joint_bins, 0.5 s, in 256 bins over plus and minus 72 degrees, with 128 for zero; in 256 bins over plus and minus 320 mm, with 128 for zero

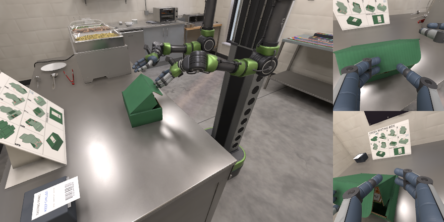R joints 8 -7 103 80 -68 28, 599 -134 189, 91 31 -30, 27 -95 -17, 25, tips 0 -22 145, 12 21 147, -12 21 146. L joints -12 -8 112 54 -69 52, 539 15 163, 75 -33 -57, -41 -91 -1, 35, tips 0 26 145, 12 -25 147, -12 -26 147. Torso joints 780. Base. Camera 817 718 537, -34 -73 -60, -90 43 -1

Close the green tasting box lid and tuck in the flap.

99 165 106 84 123 219 51 128 128 128 128 128 128 128 128 128 128 128 128 128 128 128 69 128 128 128 128 128 128 128 128 127 128 128 128 128
